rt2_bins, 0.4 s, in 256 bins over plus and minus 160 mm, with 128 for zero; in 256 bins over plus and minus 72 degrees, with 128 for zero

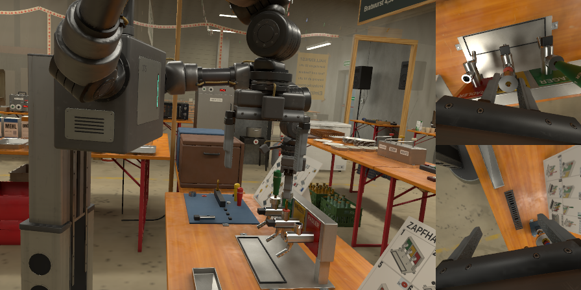R 437 -360 1170, 0 0 -100, 99 17 0, 110. L 540 136 987, 0 0 -100, 19 98 0, 34. Base. Camera 409 -989 1287, -8 99 -15, 99 9 7

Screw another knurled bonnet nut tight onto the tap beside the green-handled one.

0 128 128 128 128 128 128 0 128 128 124 128 128 128 193 128 128 128
